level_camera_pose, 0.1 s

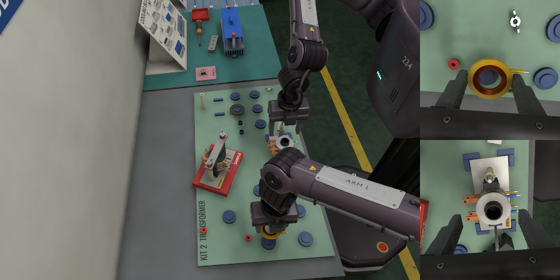R 172 747 599, 0 100 0, 100 0 3, 72. L 96 798 306, 0 100 0, 100 0 5, 57. Base. Camera 1659, -7 79 61, 100 9 0
R543687400500600500600500503072 L524700327500600500600500505057 B500500500

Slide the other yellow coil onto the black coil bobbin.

R538682407500600500600500499074 L527692336500600500600500505048
